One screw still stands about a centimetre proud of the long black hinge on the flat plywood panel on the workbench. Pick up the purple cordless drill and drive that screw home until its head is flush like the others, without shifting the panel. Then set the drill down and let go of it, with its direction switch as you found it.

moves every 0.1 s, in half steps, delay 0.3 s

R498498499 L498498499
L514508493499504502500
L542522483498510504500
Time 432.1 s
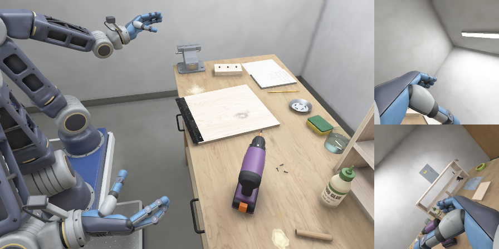C543 R473595308553489584584517449081t513490603i518589604m503590605r489590602e398544335 L465573466600496492493519402081t513510603i518411604m503411605r489410602e364546395

L565536473498516506500
L576544463497520507500
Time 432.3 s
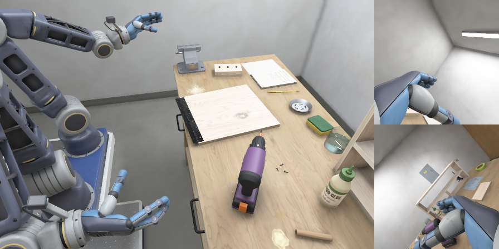C543 R473595308553489584584517449081t513490603i518589604m503590605r489590602e398544335 L465573465600496492493519402081t513510603i518411604m503411605r489410602e364546395

L579548455497522507500
L579548451498522506500
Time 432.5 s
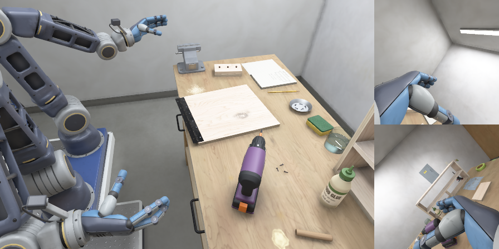C543 R473595308553489584584517449081t513490603i518589604m503590605r489590602e398544335 L471576463599498487487518403081t513510603i518411604m503411605r489410602e367545398

L574550447496522505500
L570552442496520505500
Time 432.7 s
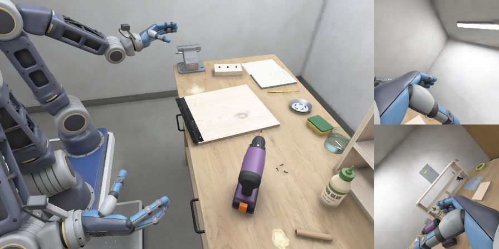C543 R473595308553489584584517449081t513490603i518589604m503590605r489590602e398544335 L480582458598501479479517404081t513510603i518411604m503411605r489410602e373544403

L567554439496520505500
L563554438496520505500
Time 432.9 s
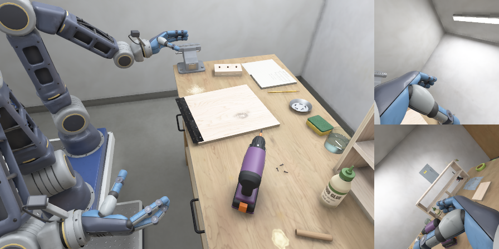C543 R473595308553489584584517449081t513490603i518589604m503590605r489590602e398544335 L489587452596503471471515405081t513510603i518411604m503411605r489410602e380543408

L558554433497518503500
L555554430497518503500
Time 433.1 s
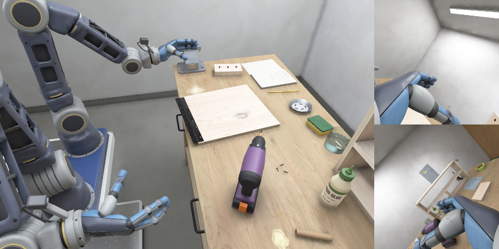C543 R473595308553489584584517449081t513490603i518589604m503590605r489590602e398544335 L496593446593504464464513408081t513510603i518411604m503411605r489410602e387543412

L552556427497518503500
L547556424495518502500
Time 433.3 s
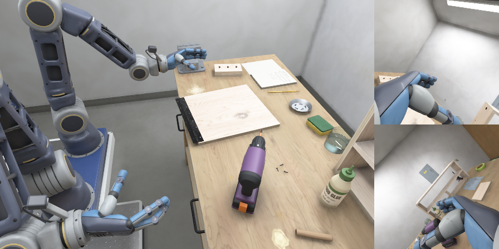C543 R473595308553489584584517449081t513490603i518589604m503590605r489590602e398544335 L503600438590505457457511410081t513510603i518411604m503411605r489410602e395544416

L541556422495516502500
L540556421497514501500
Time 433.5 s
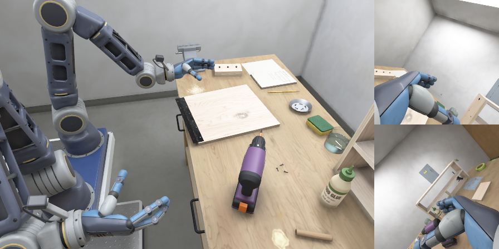C543 R473595308553489584584517449081t513490603i518589604m503590605r489590602e398544335 L509606430587505451451509413081t513510603i518411604m503411605r489410602e403546419

L534558419497514501500
L530560417496512500500
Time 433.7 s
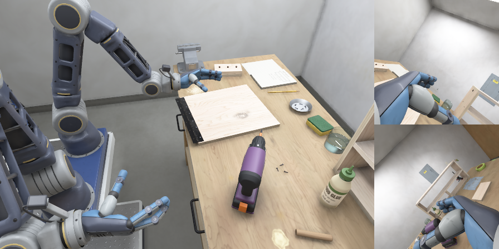C543 R473595308553489584584517449081t513490603i518589604m503590605r489590602e398544335 L515612422584505445445507417081t513510603i518411604m503411605r489410602e412549421

L526560418496512498500
L524560417496510498500
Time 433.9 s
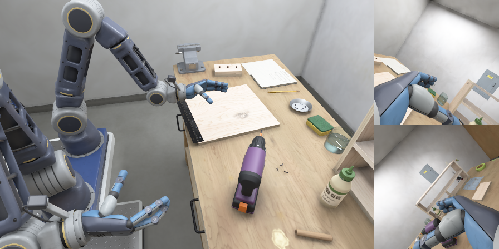C543 R473595308553489584584517449081t513490603i518589604m503590605r489590602e398544335 L519619413581505441441506420081t513510603i518411604m503411605r489410602e420552422

L519562415496508498500
L514564415497508497500
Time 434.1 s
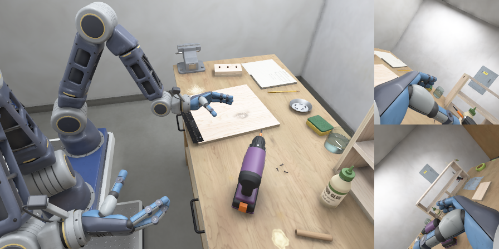C543 R473595308553489584584517449081t513490603i518589604m503590605r489590602e398544335 L522625403578504437437505422081t513510603i518411604m503411605r489410602e428556422

L511564418500506496500
L506564418500502496500
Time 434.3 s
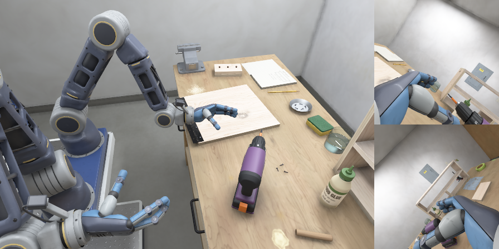C543 R473595308553489584584517449081t513490603i518589604m503590605r489590602e398544335 L525632394576502435434504425081t513510603i518411604m503411605r489410602e437562420

L502560423500500494500
L498554432503498493500
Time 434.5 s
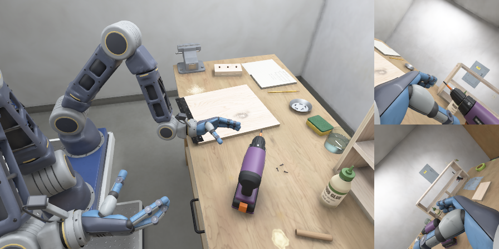C543 R473595308553489584584517449081t513490603i518589604m503590605r489590602e398544335 L526640385574501432432504426081t513510603i518411604m503411605r489410602e445568417

L496548442504496491500
L495542450504494491500
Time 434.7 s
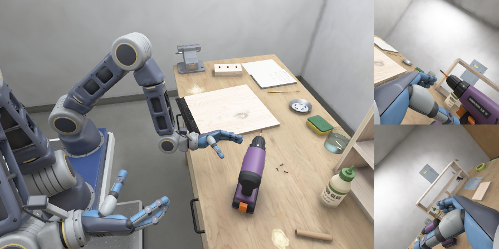C543 R473595308553489584584517449081t513490603i518589604m503590605r489590602e398544335 L527647376573499432432506427081t513510603i518411604m503411605r489410602e452575413

L495534461506494492500
L495526470506494492500
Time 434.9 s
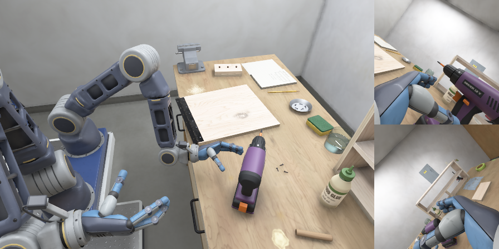C543 R473595308553489584584517449081t513490603i518589604m503590605r489590602e398544335 L527652369574498433433509426081t513510603i518411604m503411605r489410602e457583408

L496514483503494493500
L498504495
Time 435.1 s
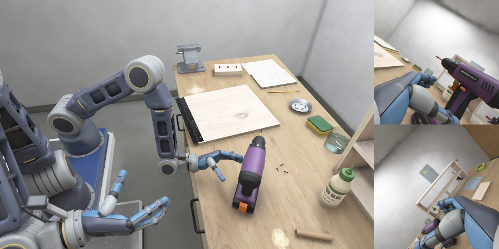C543 R473595308553489584584517449081t513490603i518589604m503590605r489590602e398544335 L527657364576497435435512425081t513510603i518411604m503411605r489410602e461589403

hold
hold
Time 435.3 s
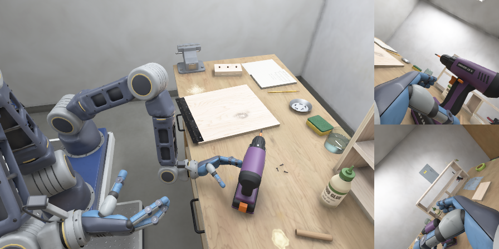C543 R473595308553489584584517449081t513490603i518589604m503590605r489590602e398544335 L526660361577496436437516424081t513510603i518411604m503411605r489410602e463593400

L497498501
hold
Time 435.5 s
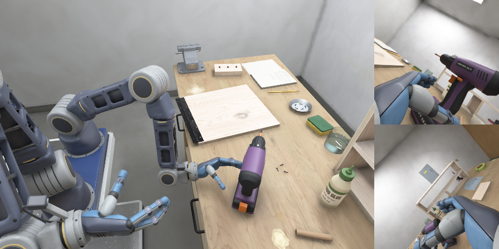C543 R473595308553489584584517449081t513490603i518589604m503590605r489590602e398544335 L526660361577495437438516423081t513510603i518411604m503411605r489410602e463595399

hold
L496496500
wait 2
L503498499t500499500i500501500m500501500r500501500
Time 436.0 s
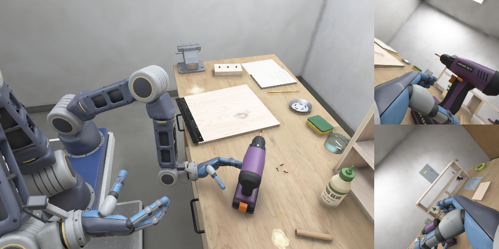C543 R473595308553489584584517449081t513490603i518589604m503590605r489590602e398544335 L526660361577495437438516423081t513510603i518411604m503411605r489410602e463595399

L521496485t500496501i500505501m500505500r500505500
L541494469i500507501
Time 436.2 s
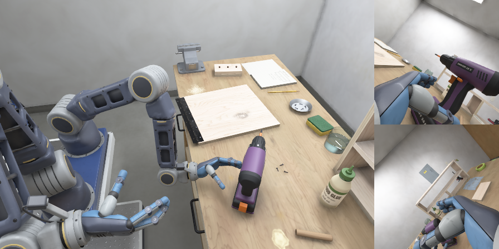C543 R473595308553489584584517449081t513490603i518589604m503590605r489590602e398544335 L526660361577495437438516423081t513510603i518411604m503411605r489410602e463595399

L550494463t500492501i500507501m500505500r500505500
L549496460i500505500m500505500r500505500
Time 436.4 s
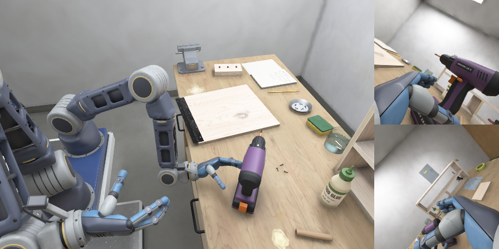C543 R473595308553489584584517449081t513490603i518589604m503590605r489590602e398544335 L527660360577495437438516423081t513510603i518412605m503411605r489410602e463595399

L543498464t500494500i500505500m500505500r500505500
L537496470t500496500i500504500m500505500r500505500
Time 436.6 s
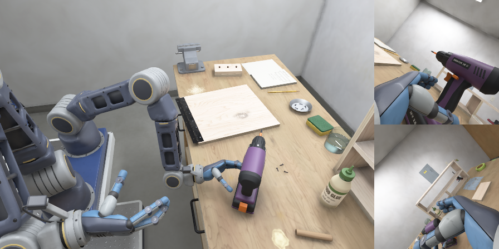C543 R473595308553489584584517449081t513490603i518589604m503590605r489590602e398544335 L532659356577495437438516423079t513507604i518417605m503415605r490415602e464596397

L528496475t500496500i500505500m500505500r500505500
L521498481t500495500i500505500m500505500r500505500
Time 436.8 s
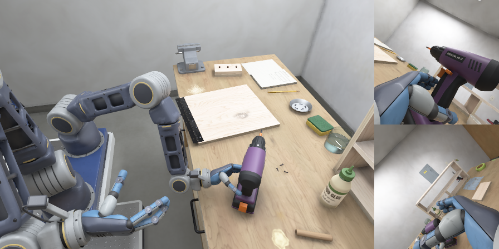C543 R473595308553489584584517449081t513490603i518589604m503590605r489590602e398544335 L538659352577495437438516423070t513502605i518420605m503418605r490417602e464598395

L511498489i500504500m500505500r500505500
Lt500496500i500505500m500505500r500505500
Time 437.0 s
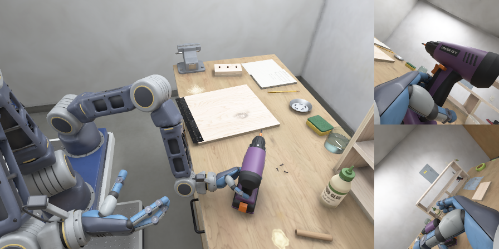C543 R473595308553489584584517449081t513490603i518589604m503590605r489590602e398544335 L542659349577495437438516423065t513500605i518423605m503421605r490420602e465600394

Lt500496500i500499500m500505500r500505500
Lt500496500m500505500r500505500
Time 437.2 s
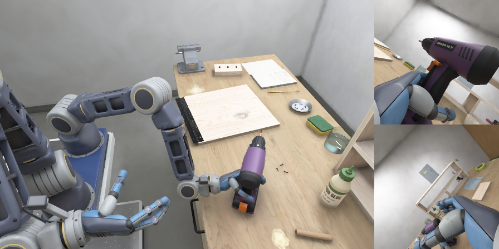C543 R473595308553489584584517449081t513490603i518589604m503590605r489590602e398544335 L544659347577495437438516423060t513497605i518426605m503424605r490423602e465601392

Lt500496500m500505500r500505500
Lt500496500m500505500r500505500
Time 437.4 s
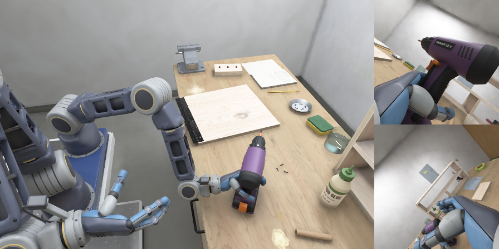C543 R473595308553489584584517449081t513490603i518589604m503590605r489590602e398544335 L544659347577495437438516423055t513495605i518428605m504427605r490426602e465602392

Lt500496500m500505500r500505500
Rt504502501i500502499 Lt500496500m500505500r500505500
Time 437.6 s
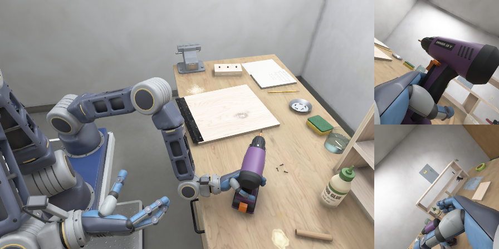C543 R473595308553489584584517449081t513490603i518589604m503590605r489590602e398544335 L544659347577495437438516423052t513493605i518426605m504430605r490429602e465602392

Rt528520501i501511495m500507499r500503499 Lt500496500m500505500r500505500
Rt548546491i503519490m500518495r499510496 Lt500496500m500505500r500505500
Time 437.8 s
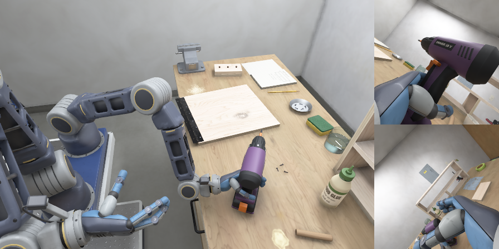C543 R473595308553489584584517449081t513490603i518589604m503590605r489590602e398544335 L544659347577495437438516423049t513490605i518425605m504432605r490432602e465602392

Rt546568474i504528480m500527490r497521490 Lt500496500m500505500r500505500
Rt516577461m500527487r497523486 Lt500502500m500505500r500505500
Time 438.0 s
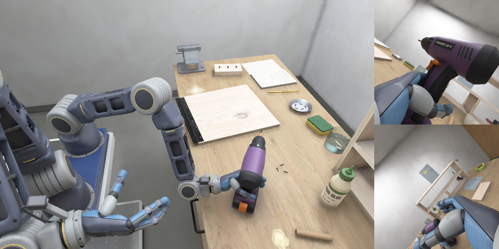C543 R473595308553489584584517449081t515491604i518589604m503590605r489590602e398544335 L544659347577495437438516423045t513488605i518425605m504435605r490435602e465602392

Rt490559466i502514487m500521486 Lm500505500r500505500
Ri501506493r498509493 Lm500505500r500499500
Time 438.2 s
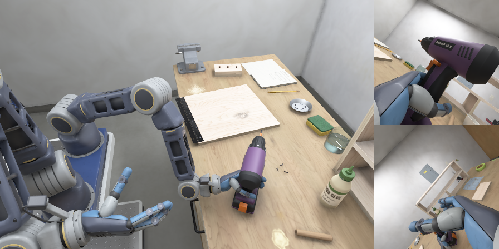C543 R473595308553489584584517449073t549515602i519601598m503601603r489596600e398544335 L544659347577495437438516423042t513486605i518425605m504438605r490438602e465602392

Ri501500499m501504496r499504497 Lm500505500r500499500
Rt496499504i502498502m500484510r500493505 Lt500499500m500501500
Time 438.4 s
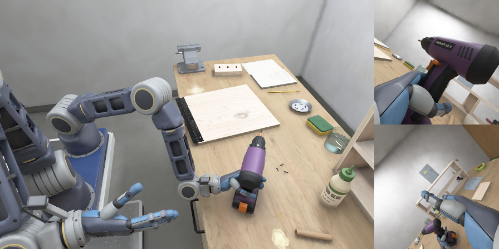C543 R473595308553489584584517449040t567565575i521614588m503619595r487612591e398544335 L544659347577495437438516423041t513487605i518425605m504441605r490441602e465602392

Rt493491511i502489509m501437515r502457516 Lt500494499i500503500
Rt487485514i502481512m501411485r505421496 Lm500500499
